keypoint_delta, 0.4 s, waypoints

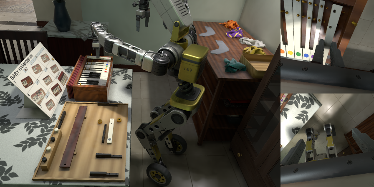R 43 490 1413, 0 100 0, 50 0 87, 110. L -262 683 1326, 0 100 0, -1 0 100, 15. Base. Camera 824, 3 60 80, 100 -6 0

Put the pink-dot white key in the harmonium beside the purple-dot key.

R500500500 L499500498499500485499500516 B500500500
